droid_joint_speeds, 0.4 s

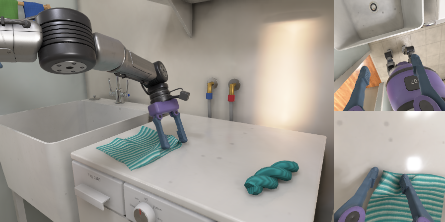R joints 89 29 -112 44 -96 86 120, 634 -436 21, -9 -41 -91, -97 23 0, 54. L joints 116 30 -91 112 -65 93 -97, 375 93 252, 0 0 -100, 0 -100 0, 100. Torso joints 219. Camera 107 -800 273, 78 58 -24, 59 -81 -2

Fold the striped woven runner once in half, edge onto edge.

[-0.08, -0.21, 0.03, -0.48, 0.03, -0.02, -0.25, 0.86, 0.00, 0.00, 0.00, 0.00, 0.00, 0.00, 0.00, 0.00, 0.000]
